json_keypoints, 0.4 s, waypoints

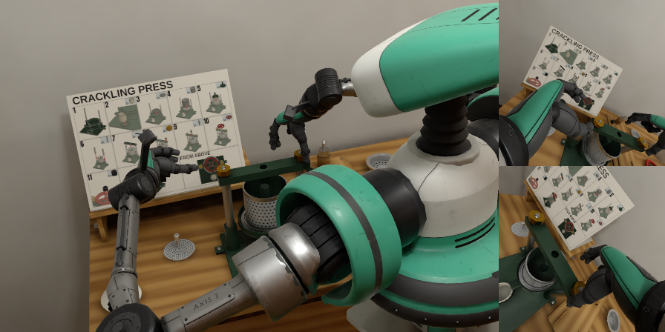R 500 -59 256, 0 0 -100, 98 18 0, 85, tips 15 -4 125, 23 96 126, 7 96 126, -10 40 66, -21 39 60. L 528 209 322, 15 -89 -42, -99 -17 0, 53, tips 14 -13 125, 23 -80 126, 6 -81 126, -10 -40 66, -21 -39 60. Base. Camera -428 589 977, 72 -41 -56, -54 -84 -7
{"right": {"points": [499.9, -58.8, 376.1, 448.2, -68.5, 256.1, 551.9, -49.1, 256.2], "thumb": [14.6, -4.1, 124.7], "index": [23.3, 96.2, 125.9], "middle": [6.5, 96.5, 125.6], "ring": [-10.3, 40.5, 65.8], "little": [-21.2, 38.9, 59.7]}, "left": {"points": [510.2, 316.3, 372.8, 492.5, 203.1, 321.9, 564.0, 215.2, 321.8], "thumb": [14.4, -12.8, 124.6], "index": [23.5, -80.2, 125.9], "middle": [6.4, -80.6, 125.7], "ring": [-9.8, -40.4, 66.2], "little": [-21.0, -38.7, 59.7]}, "base": [0.0, 0.0, 0.000]}

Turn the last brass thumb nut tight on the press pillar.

{"right": {"points": [511.1, -55.5, 376.1, 458.0, -64.9, 256.9, 560.8, -45.6, 255.4], "thumb": [14.5, -3.1, 125.0], "index": [24.2, 95.6, 125.8], "middle": [6.5, 96.7, 125.6], "ring": [-10.4, 40.4, 65.3], "little": [-21.1, 39.7, 59.3]}, "left": {"points": [509.0, 316.7, 371.9, 491.5, 203.2, 321.4, 563.5, 215.7, 321.2], "thumb": [14.5, -12.9, 124.6], "index": [23.5, -80.4, 125.9], "ring": [-9.9, -40.6, 65.8], "little": [-20.7, -38.6, 59.7]}, "base": [0.3, -0.1, -0.001]}
